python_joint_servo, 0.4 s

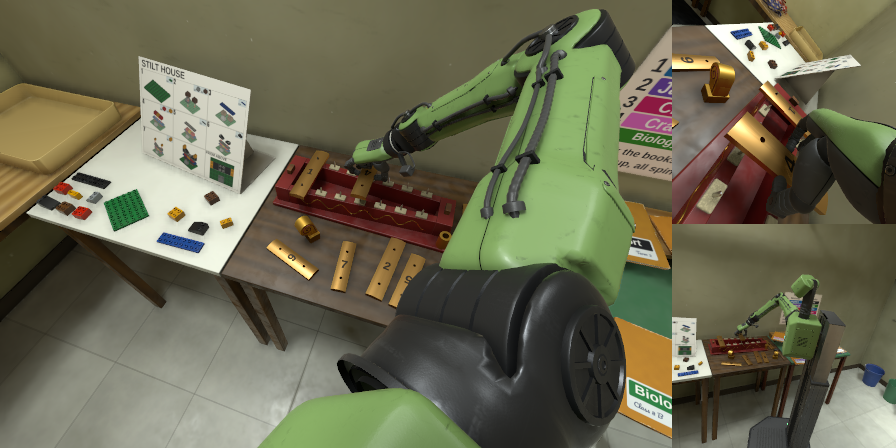R joints -50 105 85 10 78, 454 -538 122, 9 -21 -97, 91 41 0, 21, tips 18 22 107, 19 71 108, 6 45 63, -10 43 55. Torso joints 685. Base. Head -46 53. Camera 102 -55 692, 42 -43 -80, -72 -70 0
arm.servo_j([-0.872, 1.828, 1.477, 0.176, 1.361])
arm.gripper.move(0.021)
arm.move_thumb(0.018, 0.022, 0.107)
arm.move_index(0.019, 0.071, 0.108)
arm.move_middle(0.006, 0.045, 0.063)
arm.move_ring(-0.010, 0.043, 0.055)
torso.move(0.685)
base.move(0.000, 0.000, 0.000)
head.move(-0.801, 0.921)

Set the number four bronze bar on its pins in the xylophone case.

arm.servo_j([-0.868, 1.827, 1.476, 0.178, 1.360])
arm.gripper.move(0.007)
arm.move_thumb(0.019, 0.042, 0.099)
arm.move_index(0.021, 0.052, 0.099)
arm.move_middle(0.006, 0.045, 0.064)
arm.move_ring(-0.010, 0.042, 0.056)
torso.move(0.661)
